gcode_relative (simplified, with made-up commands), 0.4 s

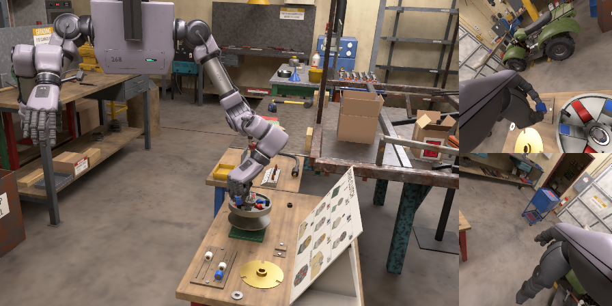R 476 -198 399, 0 0 -100, 100 0 0, 96, tips 15 -12 123, 26 105 124, 5 106 125, -16 106 122, -40 102 103. L 460 337 177, 1 1 -100, -23 97 1, 5, tips 14 -32 124, 22 -60 126, 5 -45 63, -12 -43 56, -28 -40 51. Base. Camera 1601 122 778, -92 14 -36, 14 99 4

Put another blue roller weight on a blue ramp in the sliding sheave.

T2 G91 G1 X-35.0 Y33.1 Z-8.6 A0.1 B-0.1 C-20.8 S0.0
